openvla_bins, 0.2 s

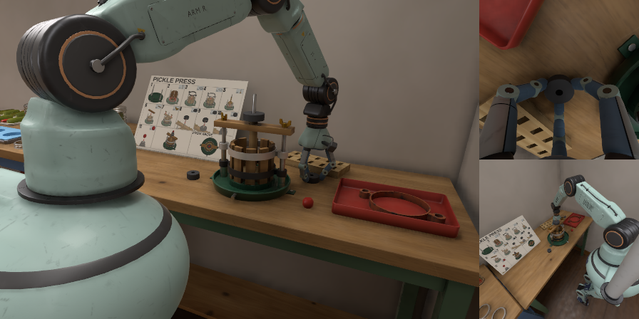R 216 47 950, -2 94 33, -97 -10 21, 40, tips 0 -28 146, 25 14 146, -24 14 146. Base. Camera 366, 2 -95 -32

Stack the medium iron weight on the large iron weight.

128 122 126 128 128 128 46 128 128 128 128 128 128 128 128 128 128 128 128
